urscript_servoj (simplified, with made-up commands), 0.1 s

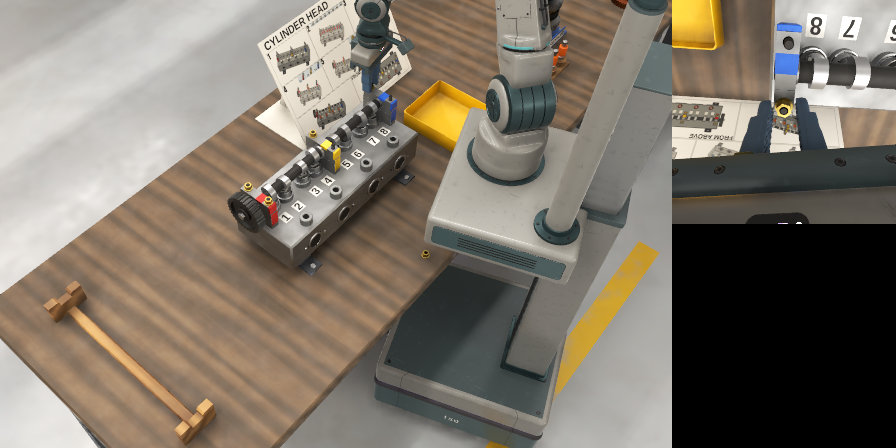R joints 56 21 46 132 -26 36 -160, 402 -97 202, -1 0 -100, 18 98 0, 22. Torso joints 594. Base. Camera 25 1101 1312, 22 -57 -80, -93 -36 0
servoj([0.9816, 0.3642, 0.8037, 2.3083, -0.4581, 0.6324, -2.7875])
rq_move(204)
set_torso([0.594])
set_base([0.000, 0.000, 0.0000])

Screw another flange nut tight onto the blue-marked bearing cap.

servoj([0.9807, 0.3660, 0.8024, 2.3065, -0.4577, 0.6335, -2.7862])
rq_move(241)
